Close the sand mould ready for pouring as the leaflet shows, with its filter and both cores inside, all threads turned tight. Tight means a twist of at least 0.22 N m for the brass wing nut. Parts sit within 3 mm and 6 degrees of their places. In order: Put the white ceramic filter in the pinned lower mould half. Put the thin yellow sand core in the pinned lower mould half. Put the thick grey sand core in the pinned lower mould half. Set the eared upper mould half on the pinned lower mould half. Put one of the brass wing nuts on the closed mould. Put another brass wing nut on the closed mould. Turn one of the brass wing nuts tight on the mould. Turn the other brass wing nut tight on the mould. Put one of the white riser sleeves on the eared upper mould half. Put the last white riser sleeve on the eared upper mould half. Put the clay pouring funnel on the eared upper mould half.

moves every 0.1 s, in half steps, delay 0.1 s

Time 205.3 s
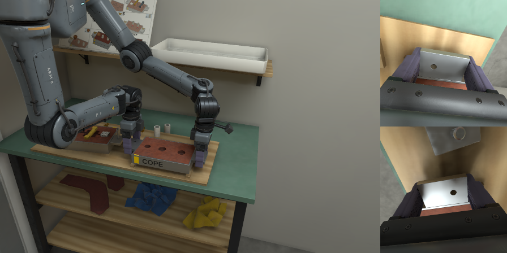C528 R448649480499600499523501597074e419582396 L516649464499600499477499403074e450567509

R492480483501492499500 L496478504501490499500
R481486469500486500500 L486484503500486500500
R471478459500482500500 L477486503500480500500
R470476451500478500500 L474484505500476500500
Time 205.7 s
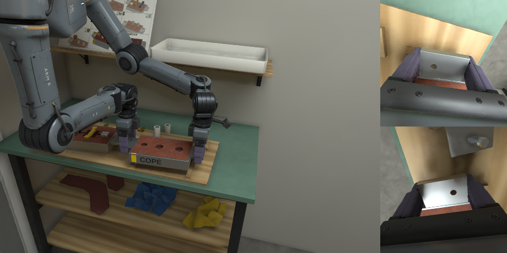C528 R444645474499600499512501599074e418582388 L513646465499600499488499401074e446570509

R468478447501476499500 L470474507501474499500
R470480446501474499500 L467476509501474499500e444528491
R471482444501474499500 L467480509500472500500e445524486
R472482446500474500500 L467482509500474500500e446522485
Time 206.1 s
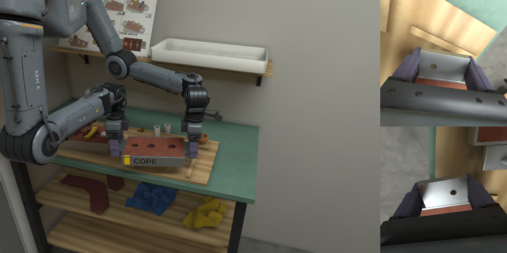C528 R436642462500600499492501600074e415581374 L506642467500600500508500400074e434575507

R475480449500474500500 L465482509500474500500e446520485
R478482449500474500500 L463482511500474500500e446518485
R479482450501474499500 L463482511501474501500e448518484
R484480452501474499500 L464482512501474501500e444516482
